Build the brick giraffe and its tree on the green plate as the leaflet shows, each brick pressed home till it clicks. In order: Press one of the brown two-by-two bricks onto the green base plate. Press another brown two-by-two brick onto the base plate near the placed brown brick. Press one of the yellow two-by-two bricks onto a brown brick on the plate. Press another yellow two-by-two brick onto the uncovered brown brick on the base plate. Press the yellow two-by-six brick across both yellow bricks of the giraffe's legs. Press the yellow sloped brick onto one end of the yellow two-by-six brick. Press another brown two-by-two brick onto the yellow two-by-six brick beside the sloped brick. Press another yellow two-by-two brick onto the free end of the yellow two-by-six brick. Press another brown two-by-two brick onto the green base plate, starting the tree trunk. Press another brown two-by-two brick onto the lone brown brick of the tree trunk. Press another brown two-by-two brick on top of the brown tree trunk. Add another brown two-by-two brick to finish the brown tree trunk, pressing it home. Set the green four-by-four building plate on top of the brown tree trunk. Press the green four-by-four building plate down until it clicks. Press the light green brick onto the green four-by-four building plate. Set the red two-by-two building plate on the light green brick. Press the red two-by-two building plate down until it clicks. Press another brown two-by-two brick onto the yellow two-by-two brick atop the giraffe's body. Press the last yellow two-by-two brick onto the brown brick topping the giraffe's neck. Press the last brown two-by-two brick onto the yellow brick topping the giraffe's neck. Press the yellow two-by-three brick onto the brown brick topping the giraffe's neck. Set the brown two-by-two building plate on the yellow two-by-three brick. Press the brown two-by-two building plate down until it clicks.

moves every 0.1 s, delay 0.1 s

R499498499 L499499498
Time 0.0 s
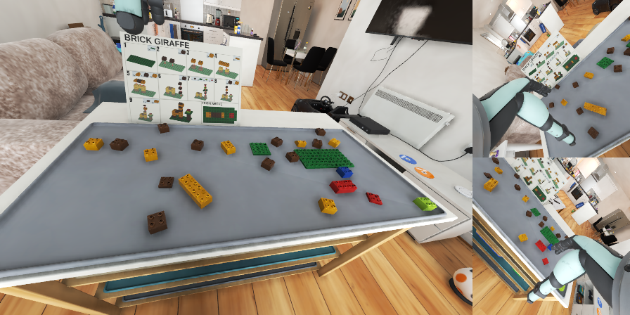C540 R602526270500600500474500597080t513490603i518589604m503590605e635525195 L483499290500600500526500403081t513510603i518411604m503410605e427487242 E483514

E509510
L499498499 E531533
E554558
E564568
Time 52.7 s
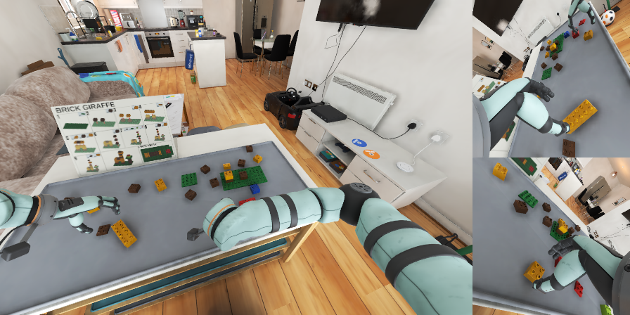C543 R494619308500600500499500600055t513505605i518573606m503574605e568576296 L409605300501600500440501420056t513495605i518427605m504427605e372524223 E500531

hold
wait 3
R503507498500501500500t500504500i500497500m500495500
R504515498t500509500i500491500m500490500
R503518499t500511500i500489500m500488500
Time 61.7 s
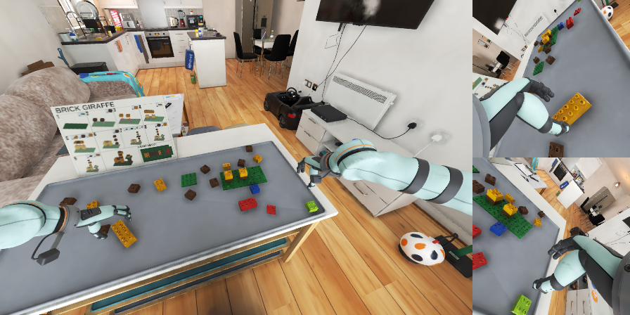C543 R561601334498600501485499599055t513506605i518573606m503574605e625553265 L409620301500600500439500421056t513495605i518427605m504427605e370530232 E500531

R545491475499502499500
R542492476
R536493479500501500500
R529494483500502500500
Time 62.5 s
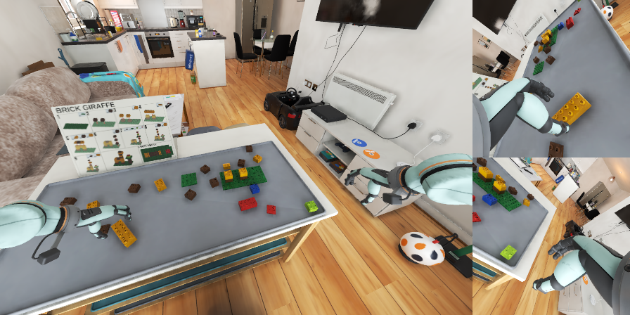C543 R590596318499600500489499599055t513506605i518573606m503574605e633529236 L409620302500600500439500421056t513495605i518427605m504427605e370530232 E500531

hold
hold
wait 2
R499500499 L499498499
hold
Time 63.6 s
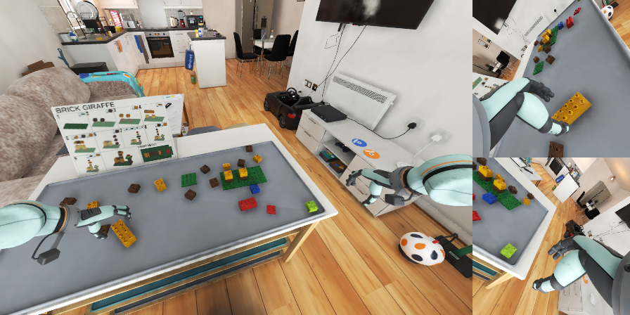C543 R590596318499600500489500599055t513506605i518573606m503574605e633529236 L409621302500600500439500421054t513494605i518428605m504428605e370531233 E500531

L500518499t500497500i500502500m500501500
L500513499t501484497i500510498m500505499
L500506499t500498500i500502500m500502500
L500502499t500497500i500503500m500502500
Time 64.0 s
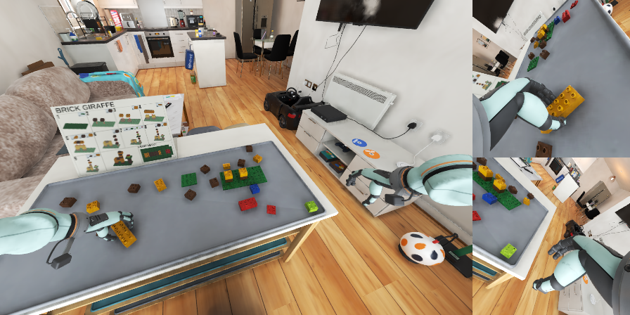C543 R590596318499600500489500599055t513506605i518573606m503574605e633529236 L409629302500600500439500421034t513484604i518438605m504436605e369535237 E500531

L500500499t500489497i499509498m500503499
Lt502479494i499515496m500507498
Lt501483495i500512497m500505498
Lt501486497m500506499
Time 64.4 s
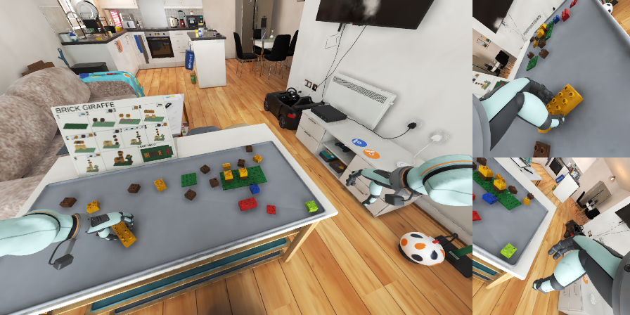C543 R590596318499600500489500599055t513506605i518573606m503574605e633529236 L409630302500600500439500421027t513480604i517441605m504439605e369536237 E500531

Lt501489497i500509498m500505499
Lt501492499i499507499m500503500
Lt501494499i499505499m500502500
L500497499t500497500i500503500m500501500
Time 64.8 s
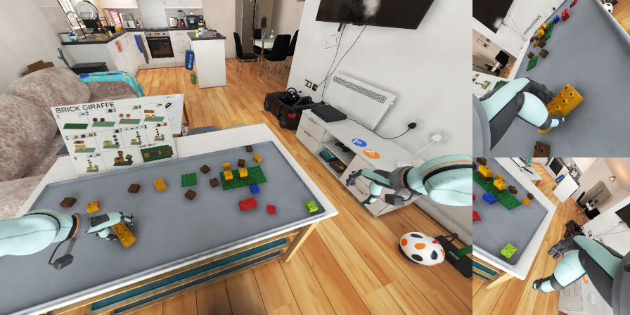C543 R590596318499600500489500599055t513506605i518573606m503574605e633529236 L409630302500600500439500421027t513480604i518441605m503440605e369536237 E500531

L500490499500499500500t500498500
L503481501500497500500t500498500i500502500m500501500
L511474509500493500500t500499500m500499500
L520471517500489500500i500501500
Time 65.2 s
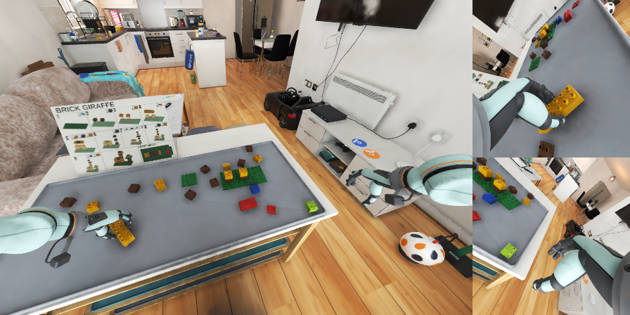C543 R590596318499600500489500599055t513506605i518573606m503574605e633529236 L409627302500600500440500420029t513482605i518441605m503440605e370534235 E500531

L526474524500485500500
L529480528500482500500t501499500m500501500
L530485528500481499500m500501500e506511532
L530487527501481499500
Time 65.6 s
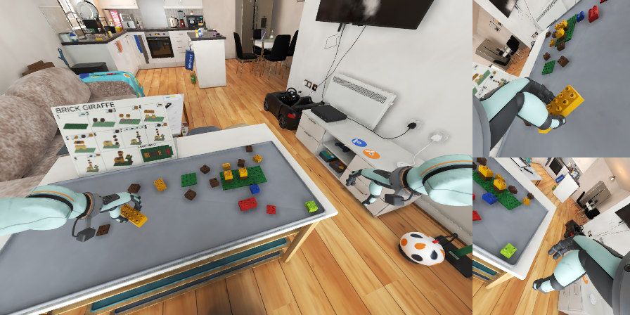C543 R590596318499600500489500599055t513506605i518573606m503574605e633529236 L420616312499600499459499409030t513482605i518440606m503439605e370535241 E500531

L529488526501481500500i500501500
L528489525501481500500
L529490526501481500500
L530490527500482500500
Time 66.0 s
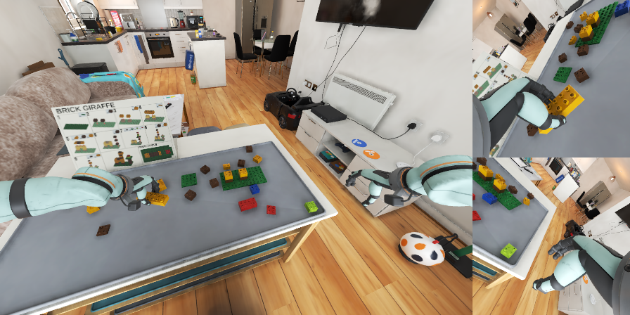C543 R590597318499600500489500599055t513506605i518573606m503574605e633529236 L433611325500600500487500401030t513483605i518440606m503440605e375541257 E500531

L532491529500482500500
L532494529501483500500e535507543
L528499525501486500500
R500498498 L521505519500490500500
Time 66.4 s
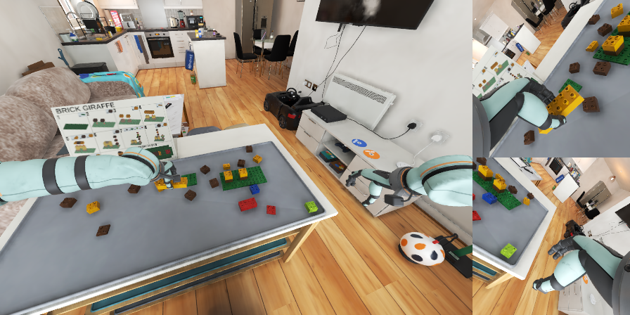C543 R590597318499600500489500599055t513506605i518573606m503574605e633529236 L447608338500600500514500401030t513483605i518440606m503440605e388545276 E500531

L511509510500495500500t500499500
L502510502
L499506498
hold
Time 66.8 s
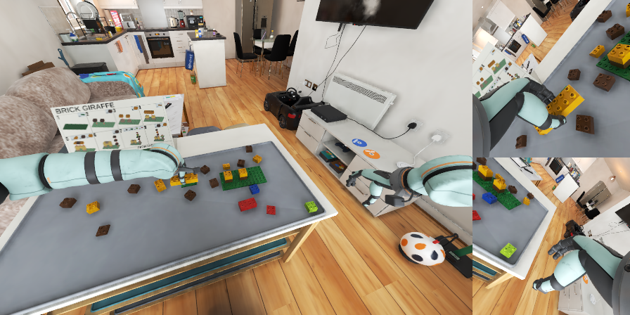C543 R590597317499600500489500599055t513506605i518573606m503574605e633529235 L452612343500600499523499403030t513483605i518440606m503440605e395549283 E500531

L499499499
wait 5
L499498499
hold
L499499499
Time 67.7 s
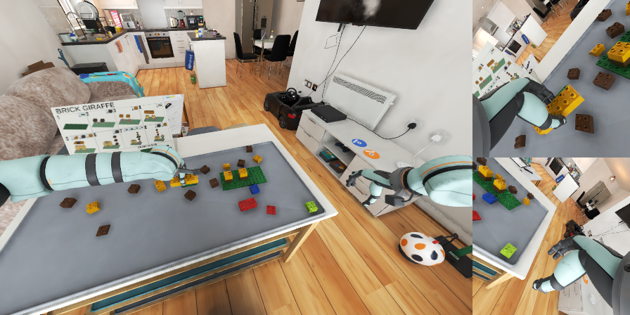C543 R590597317499600500489500599055t513506605i518573606m503574605e633529235 L452612343500600500523500403030t513483605i518440606m503440605e395549283 E500531

hold
B501497500
B504487500
B509475500
B513463500
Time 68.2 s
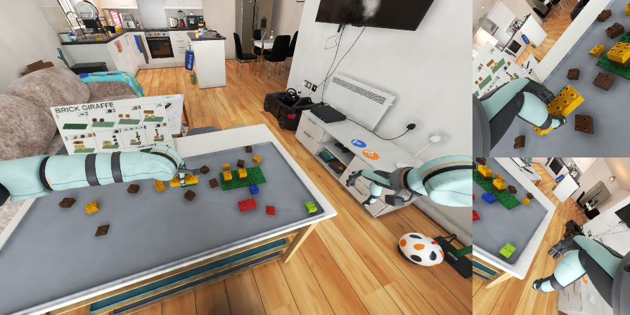C543 R591596318500600500489500599055t513506605i518573606m503574605e635529236 L453613344500600500523500403030t513483605i518440606m503440605e397549284 E500531

B516453500
B518446501
R501499499500500500500 B519444501
B518446500
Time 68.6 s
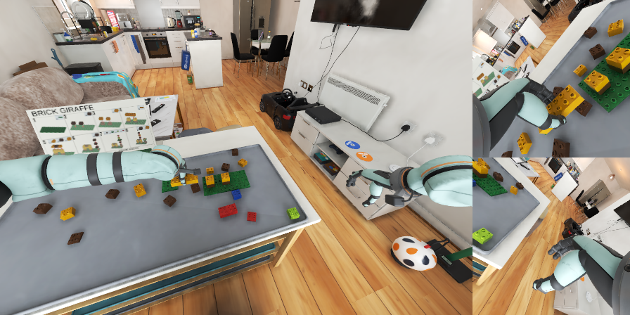C543 R591597317499600500489500599055t513506605i518573606m503574605e633529235 L452613344500600499523500403030t513483605i518440606m503440605e395549283 E500531

R498497498 B517450500
B515457500
B511467500
B507480500
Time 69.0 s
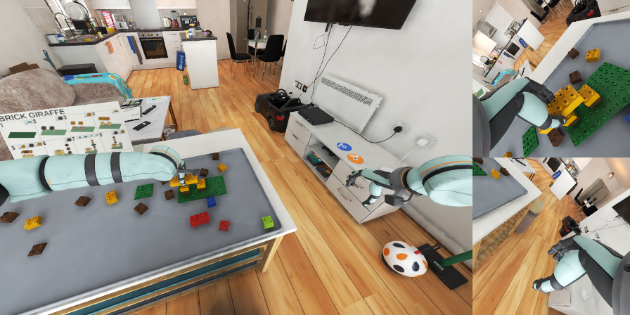C543 R590597317499600500489500599055t513506605i518573606m503574605e632529235 L451612343499600499523500403030t513483605i518440606m503440605e394549283 E500531

B503492500
hold
hold
hold
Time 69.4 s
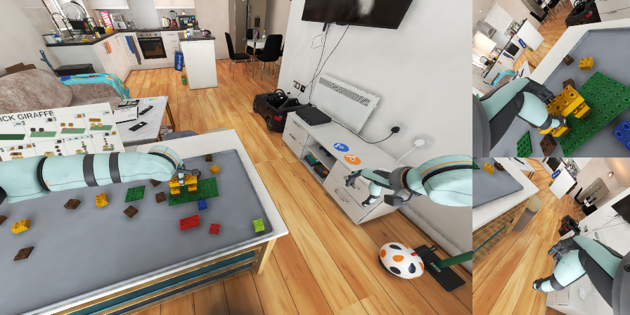C543 R589597317499600500489500599055t513506605i518573606m503574605e632529235 L451612343500600500523500403030t513483605i518440606m503440605e394549282 E500531

hold
hold
hold
hold
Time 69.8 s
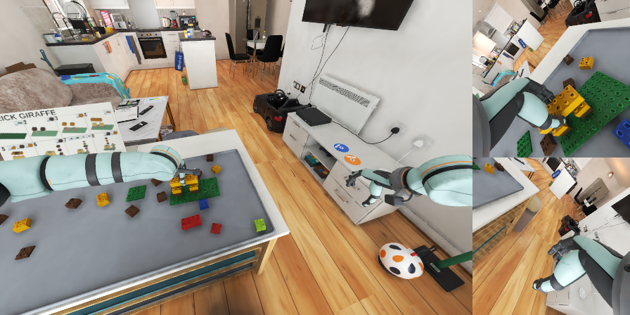C543 R590597317499600500489500599055t513506605i518573606m503574605e632529235 L452613343500600499523500403030t513483605i518440606m503440605e395549283 E500531

hold
hold
hold
hold
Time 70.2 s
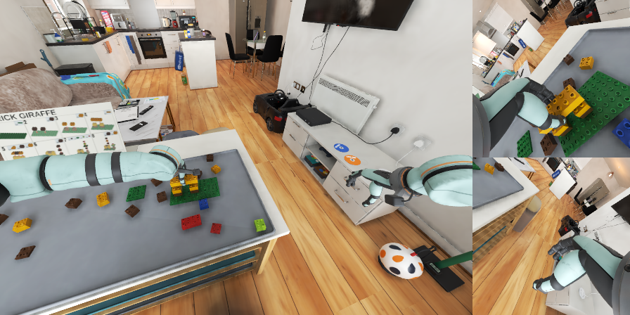C543 R590597317499600500489500599055t513506605i518573606m503574605e633529236 L452612343500600500523500403030t513483605i518440606m503440605e395549283 E500531

L498501499
L496504499500499499500
L495506499
L496506499
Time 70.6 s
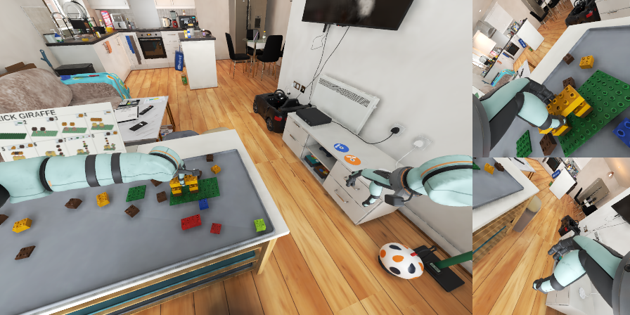C543 R590597317499600500489500599055t513506605i518573606m503574605e633529235 L451614343500600499523499403030t513483605i518440606m503440605e394550283 E500531

L498506499
L499505499
L500504499
L500503499
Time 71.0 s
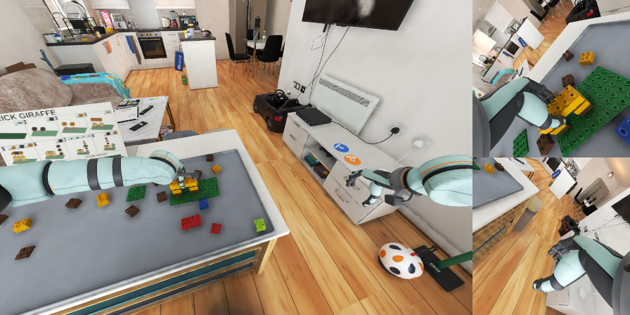C543 R590597317499600500489500599055t513506605i518573606m503574605e633529235 L450617343500600499524499403030t513483605i518440606m503440605e394552283 E500531

L499502499
hold
hold
L500499499t499499500
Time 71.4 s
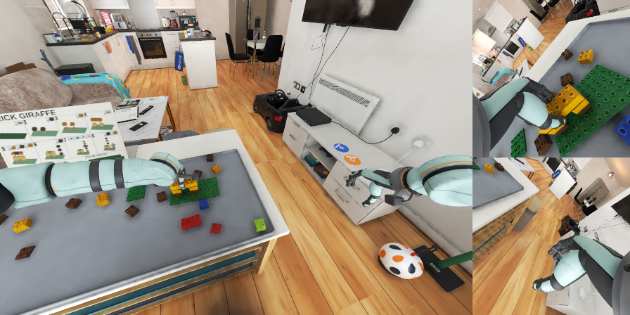C543 R590597317499600500489500599055t513506605i518573606m503574605e633529236 L450618343501600499524499403030t513483605i518440606m503440605e394552283 E500531

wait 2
Lt500495499i500502499m500501500
L499499499t501483495i500510497m500505498
Lt503470489i499519494m500510497
Lt504463483i499525490m500513495
L500499499
